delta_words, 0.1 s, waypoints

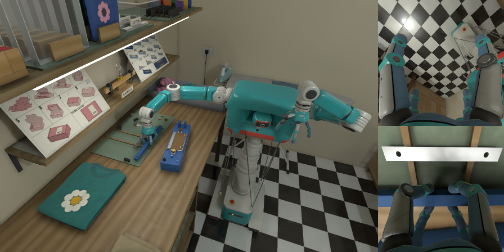R -223 917 1102, 0 100 2, 90 -1 44, 37, tips 0 -24 123, 25 0 123, 0 26 123, -26 0 123. L 511 609 828, 0 100 -1, -95 0 31, 126, tips 0 73 123, 73 0 123, 0 -73 123, -73 0 123. Base. Camera 1773, 2 58 81, 100 -4 0

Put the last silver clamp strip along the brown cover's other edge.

R right 0 open 3t500498500i501500500m500501500r499500500 L left 1 tipaway 0 B500500500
